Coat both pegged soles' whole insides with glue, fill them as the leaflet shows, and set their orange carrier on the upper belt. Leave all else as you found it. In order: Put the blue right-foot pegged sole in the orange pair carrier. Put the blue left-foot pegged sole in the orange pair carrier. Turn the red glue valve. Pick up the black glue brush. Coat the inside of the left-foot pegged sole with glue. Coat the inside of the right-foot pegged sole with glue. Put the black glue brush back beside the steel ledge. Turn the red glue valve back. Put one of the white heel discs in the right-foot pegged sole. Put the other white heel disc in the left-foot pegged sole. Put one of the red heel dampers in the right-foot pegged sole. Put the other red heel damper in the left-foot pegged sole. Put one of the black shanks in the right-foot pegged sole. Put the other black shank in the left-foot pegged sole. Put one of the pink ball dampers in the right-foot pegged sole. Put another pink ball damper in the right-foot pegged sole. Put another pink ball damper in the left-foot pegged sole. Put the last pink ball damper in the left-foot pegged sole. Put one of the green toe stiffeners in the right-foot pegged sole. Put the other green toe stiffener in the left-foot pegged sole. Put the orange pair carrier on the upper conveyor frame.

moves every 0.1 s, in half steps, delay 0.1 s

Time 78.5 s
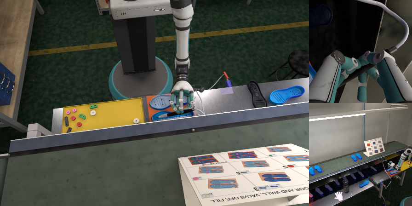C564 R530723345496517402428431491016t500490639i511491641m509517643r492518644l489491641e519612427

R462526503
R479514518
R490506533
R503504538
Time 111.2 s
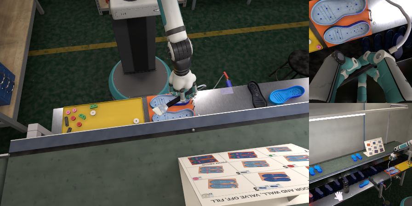C564 R531693355510599489557485419016t500490639i511491641m509517643r492518644l489491641e493577442

R466490508521464523500t502508494
R482494504510482513500t502508494
Rt502508495
Rt502508495
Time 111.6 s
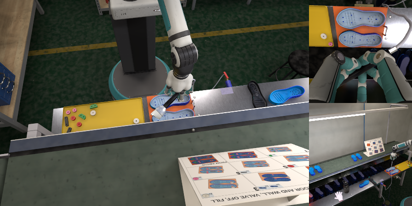C564 R526692356500600500570500429016t500490639i511491641m509517643r492518644l489491641e493580440

Rt502508495
R496498511t502508495
R492498536500502500500t502508494
R490498561t502508494
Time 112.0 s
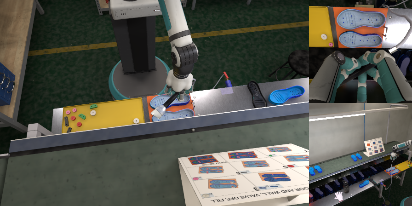C564 R526693359500600500570500428016t500490639i511491641m509517643r492518644l489491641e493578442

R487496580500504500500t502508494
R487496584t502508495
R486498578500504500500t502508495
R488498562t502508495
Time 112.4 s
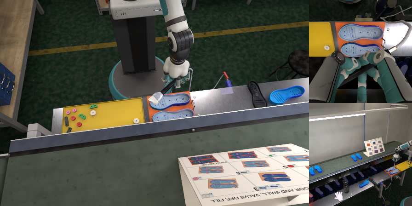C564 R523692376500600499568499426016t500490639i511491641m509517643r492518644l489491641e490570452

R493498534t502508494
R497498512t502508494
Rt502508494
Rt502508495
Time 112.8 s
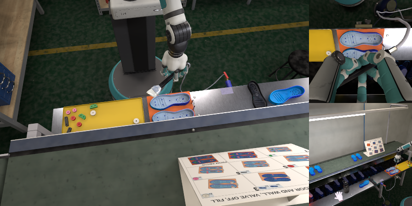C564 R523692380500600499567500426016t500490639i511491641m509517643r492518644l489491641e490568455

Rt502508495
Rt502508495
R496496502t502508495
Rt502508494
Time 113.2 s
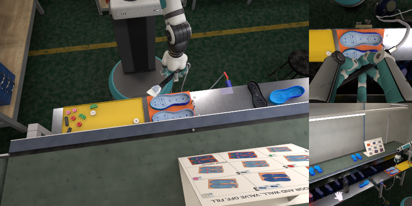C564 R523692380500600500567500426016t500490639i511491641m509517643r492518644l489491641e490568455

Rt502508494
Rt502508494
Rt502508495
Rt502508495
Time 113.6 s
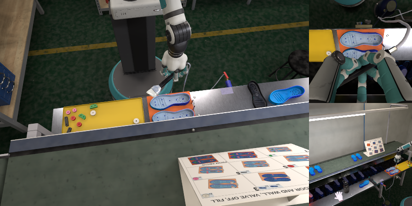C564 R522692380500600500567500426016t500490639i511491641m509517643r492518644l489491641e490568455

R506500499495510493500t502508495
R520502496488528481500t502508494
R529504492479544472500t502508494
R533506490475552467500t502508494
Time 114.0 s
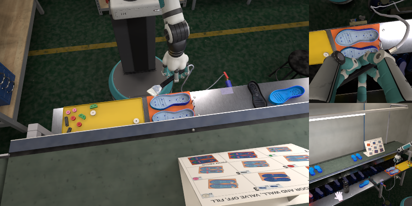C564 R527693379510599490552486416016t500490639i511491641m509517643r492518644l489491641e488567458

R532506493477556467500t502508495
R532506493478558466500t502508495
R532506493478560464500t502508495
R530506493478560464500t502508494
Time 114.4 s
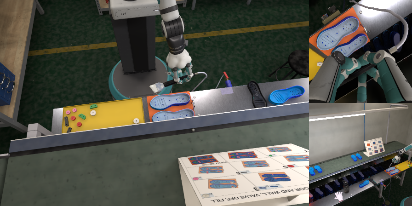C564 R535695376525591466506464407016t500490639i511491641m509517643r492518644l489491641e488565461

R530506493478558466500t502508494
R530508493477558468500t502508494
R531510495478556470500t502508495
R534514494476556469500t502508495
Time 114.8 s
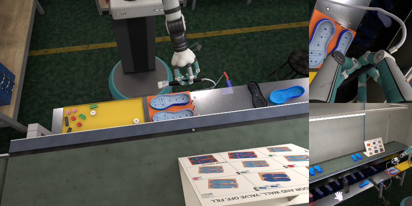C564 R542697373525577442458455421016t500490639i511491641m509517643r492518644l489491641e493567461

R534518492473558468500t502508495
R534524494468556468500t502508495
R536528493463554470500t502508494
R536532493459552472500t502508494
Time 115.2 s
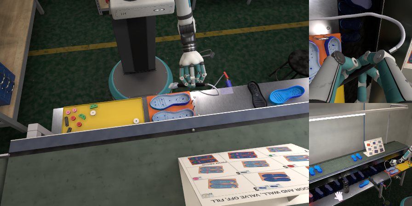C564 R549702370511557419421455458016t500490639i511491641m509517643r492518644l489491641e510576455

R534536494457550473500t502508494
R532540493458544475500t502508495
R524536496466532482500t502508495l508522490
R511520500481516491500t502508495
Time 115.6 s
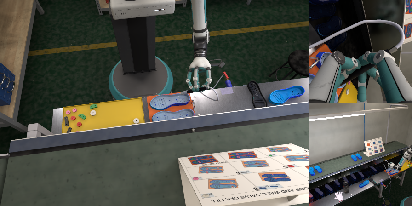C564 R556709368490532406407464498016t500490639i511491641m509517643r492518644l489491641e530595451

Rt502508495
Rt502508494
Rt502508494
R499506498t502508494
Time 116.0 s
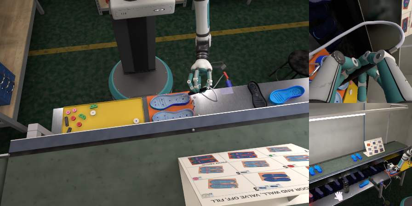C564 R556710368489529405406466500016t500490639i511491641m509517643r492518644l489491641e532597450

R498526490501498502500t502508495
R496540486t502508495
R499538494500500500500t502508495
R504526500499500498500t502508495
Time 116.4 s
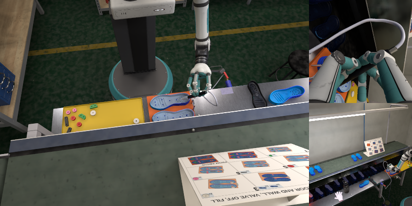C564 R556717366489529405406465500016t500490639i511491641m509517643r492518644l489491641e534603447

R508510499498500496500t502508494
R502500490499500498500t502508494
R488498483502498504500t502508494
R475502483502498510500t502508495
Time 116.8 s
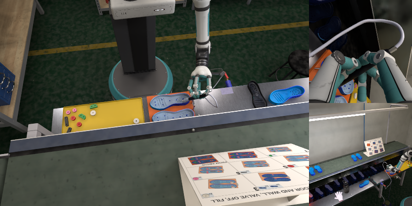C564 R557719364489529405406466500016t500490639i511491641m509517643r492518643l489491641e535605446

R469502489501496513500t502508495
R477502497t502508495
R499496503499500498500t502508495
R518494507499504492500t502508495
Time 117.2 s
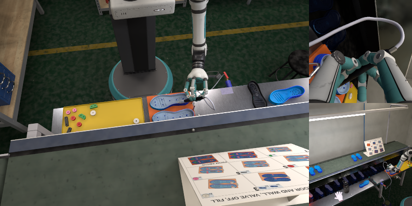C564 R552720362489530405408460498016t500490639i511491641m509517643r492518643l489491641e533605444

R529492516497504488500t502508494
R519488518t502508494
R491474510500500500500t502508494
R477468503501498506500t502508495
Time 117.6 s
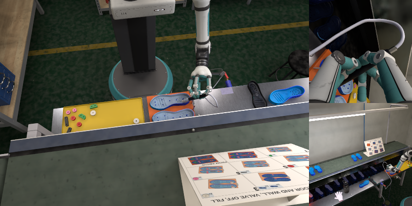C564 R556717365489529405407464500016t500490639i511491641m509517643r492518643l489491641e534603447

R481480502t502508495
Rt502508495
R498498501t502508495
Rt502508494
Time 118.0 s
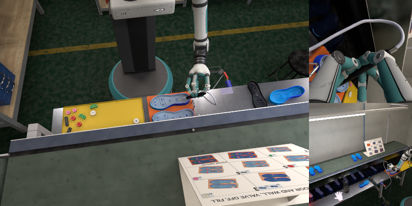C564 R554715365489529405407462499016t500490639i511491641m509517643r492518643l489491641e532601447

Rt502508494
R496496502501500502500t502508495
R489480505514488507500t502508495
R480460509531474515500t502508495
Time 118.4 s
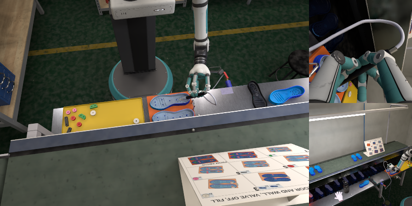C564 R554714365492533406408460494016t500490639i511491641m509517643r492518643l489491641e530598447

R470448511537462521500t502508494
R466448513542454525500t502508494
R466454513541448528500t502508495
R467458514537444530500t502508495
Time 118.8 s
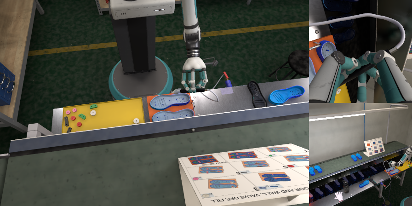C564 R549705367509555417422453460016t500490639i511491641m509517643r492518643l489491641e515581451

R467466514533444531500t502508495l508523490
R466468513529444531500t502508494
R470476511522450525500t502508494
R475484509517462519500t502508495
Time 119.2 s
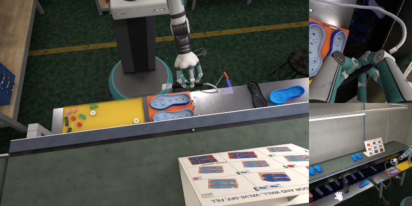C564 R542699371524576439458452423016t500490639i511491641m509517643r492518644l489491641e497569458

R482490508514470516500t502508495
R484490507511470515500t502508495
R477488508514462522500t502508495
R468486512519450529500t502508494
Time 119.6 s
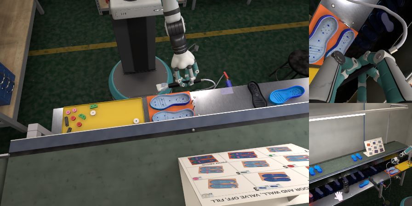C564 R538697373527586456490457410016t500490639i511491641m509517643r492518644l489491641e490566460

R462486512521444532500t502508494
R463486514521442532500t502508494
R465488515523442533500t502508495
R464488518524442535500t502508495
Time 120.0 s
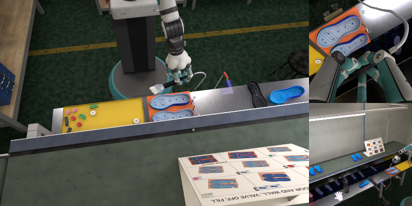C564 R530694377518596481537475411016t500490639i511491641m509517643r492518644l489491641e488566459

R464488518523446533500t502508495
R464486518524452529500t502508495
R473490512518468521500t502508494
Rt502508494
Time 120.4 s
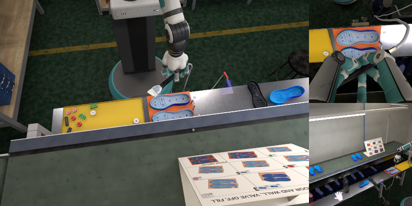C564 R523692380501600500568499427016t500490639i511491641m509517643r492518644l489491641e489568455

Rt502508494
R499498503500500500500t502508495
Rt502508495
Rt502508495
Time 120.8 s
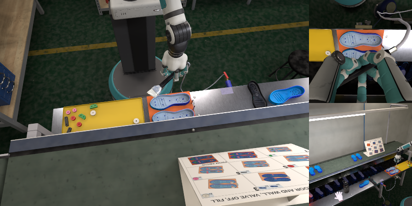C564 R523692380500600500569500428016t500490639i511491641m509517643r492518644l489491641e490568455

R514502507500490500500t502508495
R546510515501466502500t502508494
R573518523501446502500t502508494
R583520525502436499500t502508494
